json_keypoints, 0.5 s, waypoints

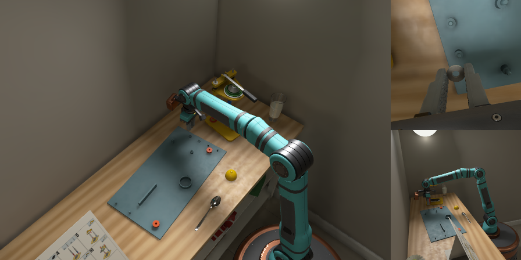R 761 147 89, 1 0 -100, -44 90 0, 23. Base. Camera -181 640 1347, 56 -31 -77, -49 -87 0
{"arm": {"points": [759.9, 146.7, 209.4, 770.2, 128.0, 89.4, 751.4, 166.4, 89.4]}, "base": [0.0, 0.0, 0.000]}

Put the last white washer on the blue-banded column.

{"arm": {"points": [782.2, 66.4, 408.2, 789.4, 56.5, 287.9, 780.6, 84.8, 288.7]}, "base": [-0.1, -0.1, 0.000]}
